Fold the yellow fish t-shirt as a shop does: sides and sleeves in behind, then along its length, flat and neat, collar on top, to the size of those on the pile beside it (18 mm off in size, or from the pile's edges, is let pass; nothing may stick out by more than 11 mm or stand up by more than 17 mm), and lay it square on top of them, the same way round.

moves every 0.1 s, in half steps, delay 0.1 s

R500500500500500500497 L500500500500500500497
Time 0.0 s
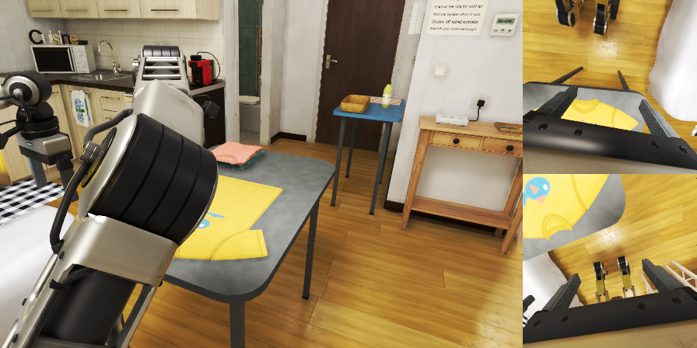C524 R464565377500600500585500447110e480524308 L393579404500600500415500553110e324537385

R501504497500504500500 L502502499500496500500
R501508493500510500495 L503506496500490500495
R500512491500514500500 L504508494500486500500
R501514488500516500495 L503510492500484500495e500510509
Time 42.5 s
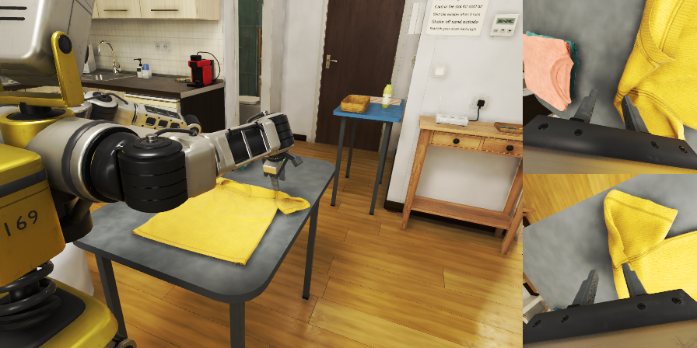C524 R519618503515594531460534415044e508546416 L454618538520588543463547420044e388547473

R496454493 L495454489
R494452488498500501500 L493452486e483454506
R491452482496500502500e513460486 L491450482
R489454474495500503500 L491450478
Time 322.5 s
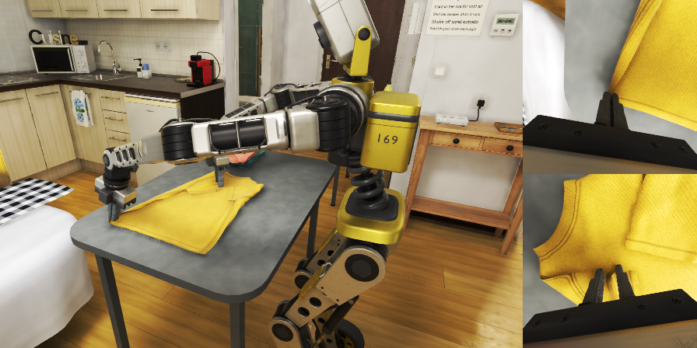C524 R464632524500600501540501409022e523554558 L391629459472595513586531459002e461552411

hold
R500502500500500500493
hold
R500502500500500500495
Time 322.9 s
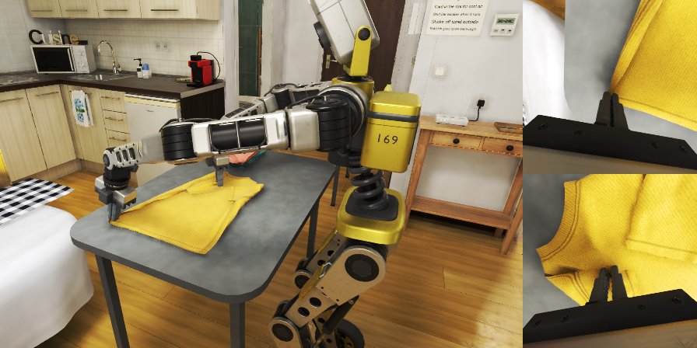C524 R464632524500600501540501409008e523554558 L391629459472595513586531459002e461552411

hold
hold
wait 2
R502496499
R503490501
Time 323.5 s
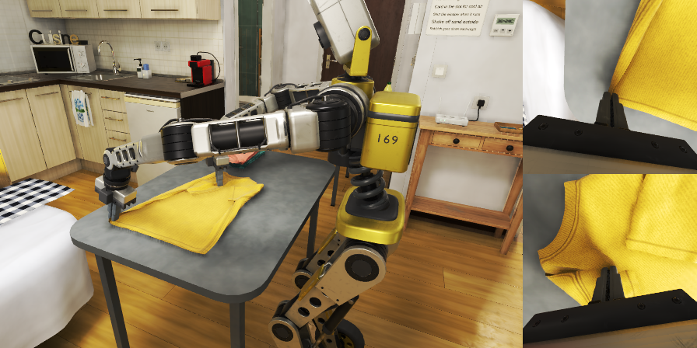C524 R464632524500600501540501409003e523554558 L391629459472595513586531459002e461552411

R501484502
R501484502
hold
hold
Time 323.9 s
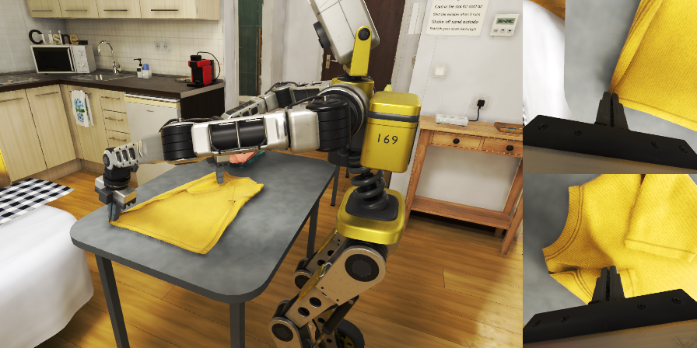C524 R465629524500600501540501409003e524553559 L391629459472595513586531459002e461552411

hold
R500498500
hold
R501498502498498501500 L502494499499500498500
R502496504 L504488498498500496500
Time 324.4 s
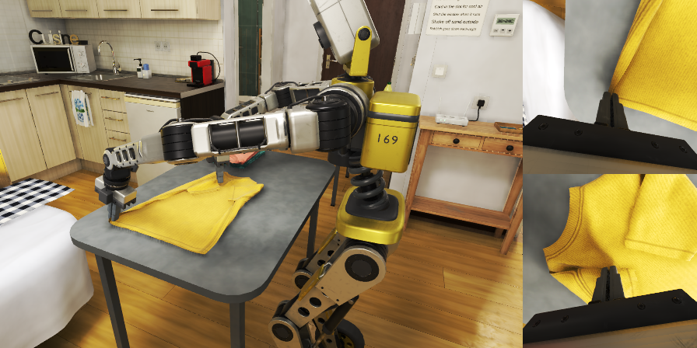C524 R465629524500600500541500409003e524553560 L392629459473595513586530459002e461551411

R502494504500496500500 L505484497498498496500e497482499
R502492504 L507482496497498495500
R502492504500496500500 L509480495496500493500
R503492505500494500500 L512480494498500492500
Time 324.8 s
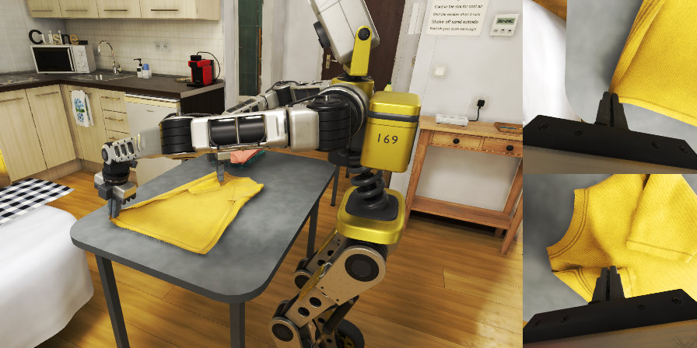C524 R465627525500600500544500410003e525552561 L393624458477597511588526459002e461548411

R505492504500494500500 L514478493498500492500
R505490504500494500500 L516478492495500491500
R505492506500494500500 L518480491495500491500
R506492508498494501500 L520480490495500491500
